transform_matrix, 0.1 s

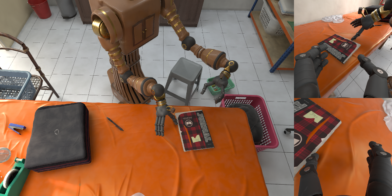R 683 -289 841, 69 -28 -67, -5 -94 34, 126, tips 0 -76 144, 23 74 147, 0 74 147, -23 74 147. L 729 22 917, 12 -93 -34, -99 -8 -13, 79, tips 0 49 145, 23 -48 147, 0 -48 147, -23 -48 147. Camera 929 -683 1878, -39 36 -84, 68 74 0
right matrix: 0.720 -0.049 0.693 0.683 0.202 -0.940 -0.276 -0.289 0.664 0.338 -0.667 0.841; gripper: 0.126; thumb: 0.000 -0.076 0.144; index: 0.023 0.074 0.147; middle: 0.000 0.074 0.147; ring: -0.023 0.074 0.147
left matrix: -0.091 -0.989 0.117 0.729 -0.352 -0.078 -0.933 0.022 0.932 -0.126 -0.341 0.917; gripper: 0.079; thumb: 0.000 0.049 0.145; index: 0.023 -0.048 0.147; middle: 0.000 -0.048 0.147; ring: -0.023 -0.048 0.147

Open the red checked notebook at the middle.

right matrix: 0.719 -0.046 0.693 0.684 0.204 -0.940 -0.275 -0.283 0.664 0.339 -0.666 0.841; thumb: 0.000 -0.078 0.143
left matrix: -0.091 -0.989 0.116 0.729 -0.352 -0.077 -0.933 0.021 0.932 -0.126 -0.341 0.916; gripper: 0.080; thumb: 0.000 0.050 0.145
